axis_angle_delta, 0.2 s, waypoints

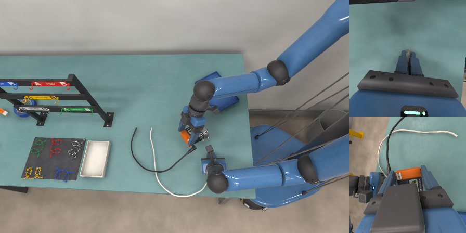R 569 156 137, 23 45 -86, 65 -73 -20, 69. L 457 193 19, 14 -61 -78, -98 -22 0, 12. Camera 476 480 1006, 16 -41 -90, -98 -20 -9

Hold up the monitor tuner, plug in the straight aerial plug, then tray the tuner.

right position: 0.0 0.0 0.1; rotation: 0.06 0.99 -0.08 0.1; gripper: 5.9
left position: 0.0 0.0 0.0; rotation: 0.30 -0.91 0.28 0.1; gripper: 0.0
